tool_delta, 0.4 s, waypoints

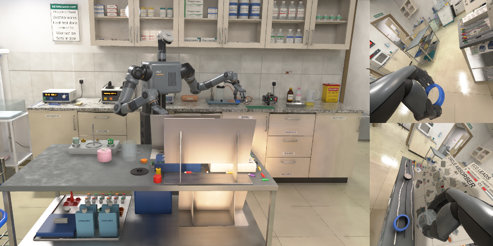R -135 496 1959, 1 100 1, 85 0 -53, 34, tips 16 20 123, 26 71 125, 6 70 124, -14 43 56. L 454 418 2525, 0 100 1, -63 -1 78, 50, tips 17 -13 123, 27 -80 124, 6 -79 124, -14 -43 56. Base. Camera 656, 0 24 97, 100 -2 0

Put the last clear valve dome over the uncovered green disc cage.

R390402488501500500485t502514497i499492498m500494498r500500500 L500500500500500500485t502484498i501508499m499508498r500500500 B500500500
